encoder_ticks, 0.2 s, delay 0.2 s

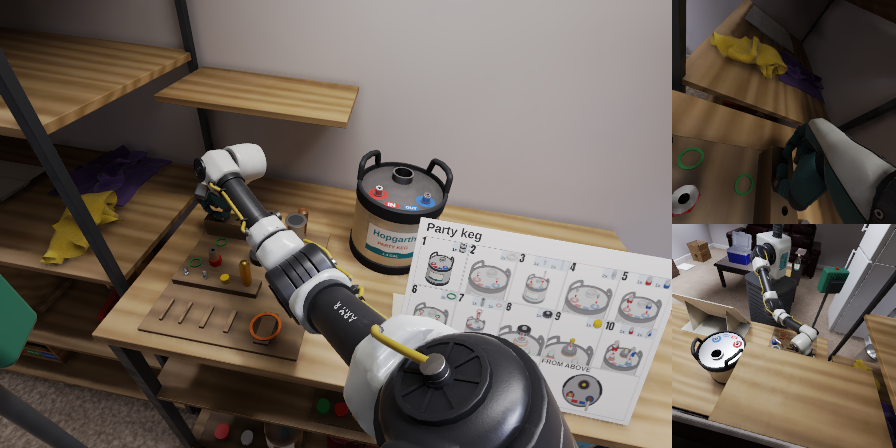R joints 53 26 54 29 -67 -18, 661 -458 56, 3 1 -100, 100 3 3, 3, tips 18 34 106, 18 59 107, 7 44 68, -10 41 61, -21 40 55. Torso joints 282. Base. Head -56 38. Camera 83 -76 609, 38 -65 -65, -83 -56 7
2652,2345,2666,2382,1281,1842,3,18,34,106,18,59,107,7,44,68,-10,41,61,-21,40,55,282,0,0,2048,1410,2480

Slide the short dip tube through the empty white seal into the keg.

2656,2348,2682,2381,1263,1849,1,17,34,105,18,57,107,7,44,68,-10,41,62,-21,40,55,282,0,0,2048,1410,2480
